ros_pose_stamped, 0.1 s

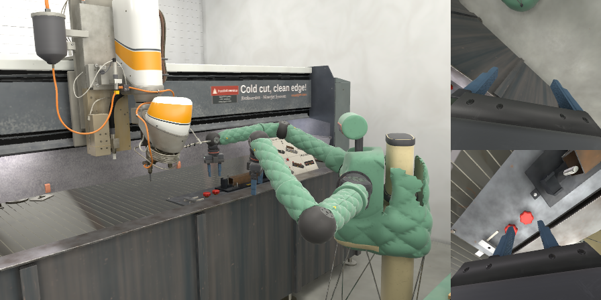R 857 -136 119, -1 0 -100, -84 -55 1, 48. L 479 373 193, 10 -18 -98, 0 98 -18, 110. Base. Camera 90 1971 613, 31 -94 -15, -95 -31 -3
right_pose: {position: {x: 0.8573, y: -0.1363, z: 0.1191}, orientation: {x: 0.880, y: -0.475, z: -0.003, w: 0.003}}
right_gripper: {position: 0.0479}
left_pose: {position: {x: 0.4790, y: 0.3728, z: 0.1934}, orientation: {x: -0.002, y: 0.995, z: -0.089, w: 0.049}}
left_gripper: {position: 0.1100}
base: {forward: 0.0000, left: 0.0000, turn_left: 0.000}

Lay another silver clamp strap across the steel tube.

right_pose: {position: {x: 0.8799, y: -0.0900, z: 0.1187}, orientation: {x: 0.914, y: -0.407, z: 0.000, w: 0.001}}
left_pose: {position: {x: 0.4790, y: 0.3730, z: 0.1934}, orientation: {x: -0.002, y: 0.995, z: -0.089, w: 0.049}}
base: {forward: 0.0000, left: -0.0001, turn_left: -0.001}
